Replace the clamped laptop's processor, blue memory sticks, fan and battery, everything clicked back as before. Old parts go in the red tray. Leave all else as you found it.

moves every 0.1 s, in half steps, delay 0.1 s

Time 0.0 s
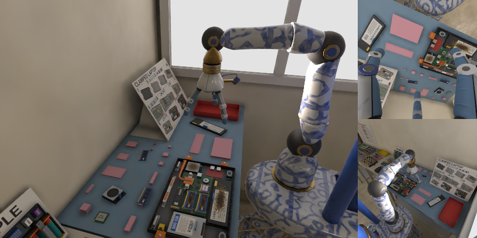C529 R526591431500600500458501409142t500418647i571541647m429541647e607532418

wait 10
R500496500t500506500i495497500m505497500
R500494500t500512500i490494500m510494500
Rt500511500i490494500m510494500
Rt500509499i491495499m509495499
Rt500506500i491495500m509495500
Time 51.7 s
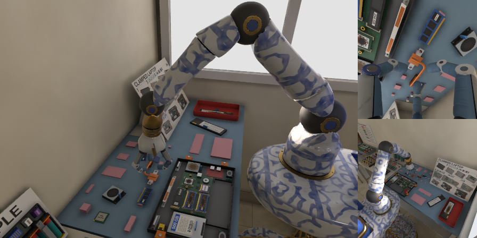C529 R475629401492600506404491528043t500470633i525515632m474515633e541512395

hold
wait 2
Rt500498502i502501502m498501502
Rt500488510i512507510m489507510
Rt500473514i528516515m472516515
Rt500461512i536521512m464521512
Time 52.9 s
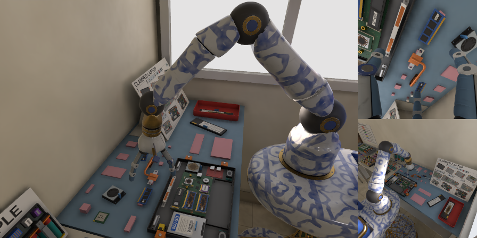C529 R475629401493600506404491528142t500418647i571541647m429541647e541512395

hold
R510482497496526501500t500509500i495497500m505497500
R523466494488556502500t500513500i490494500m510494500
R542464488484576500500t500511500i490494500m510494500
R558476483483586498500t500508500i490494500m509495500
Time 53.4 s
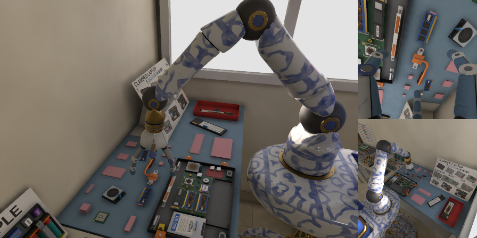C529 R480624399493600502420494559126t500430647i562536647m438535647e546507393

R572486480483590496500t500506500i490494500m509495500
R580494478482590494500t500505500i490494500m509495500
R582502477482590491500t500505500i490494500m509495500
R577508478484590490500t500506500i490494500m509495500
R563514482485582489500t500507500i490494500m509495500
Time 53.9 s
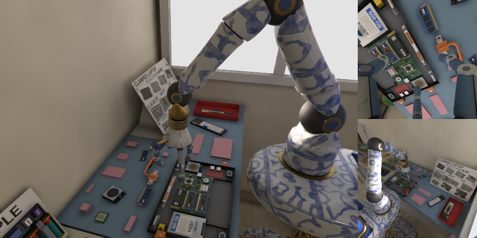C529 R499622394495600492482507598101t500438647i548528647m450529647e555500391

R547520487488568489500t500508500i490494500m510495500
R525520492492544494500t500508500i490494500m510494500
R509514498496520495500t500509500i489494500m510494500
R500510500t500508500i489494500m511494500
R498508501500500500500t500510500i495497500m511494500
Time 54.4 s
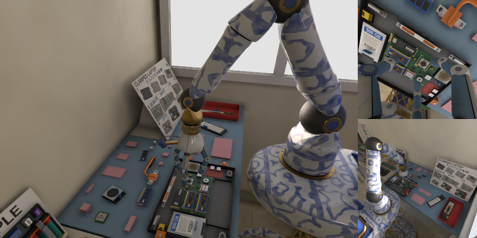C529 R507627391497599487527514595069t500451647i533519647m465521647e557499390

R500506500t500512500i495497500m505497500
R501506502t500512500m504497500
R500508500t500502499i497498499m503498499
R500508500t500505498i492496497m509495497
R500506500t500505500i500501500m501500500
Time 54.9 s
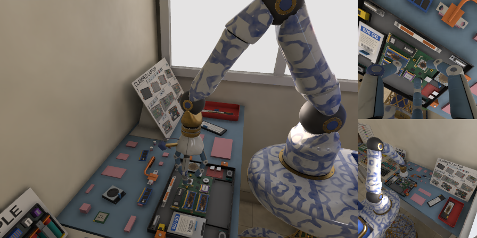C529 R507629391496599487526514595045t500464646i524514646m475514646e555500390

R500506500t500506499i496498499m504498499
R500506500t500508498i492495497m508495497
R500506500t500501501i503501501m497502501
R500508500
R500508500t500497501m493504502
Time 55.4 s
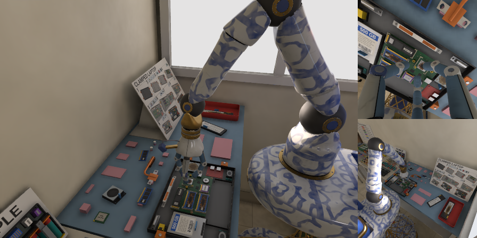C529 R507631391496599487526514596036t500471646i522512645m478513645e554501390

R500506500t500499500
R500506500
hold
hold
hold
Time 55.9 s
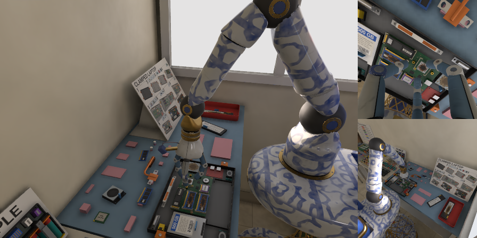C529 R507632391496599487526514596044t500470647i526515647m474515647e553502391

R501512502
R503526503
R503528503
R500520500
hold
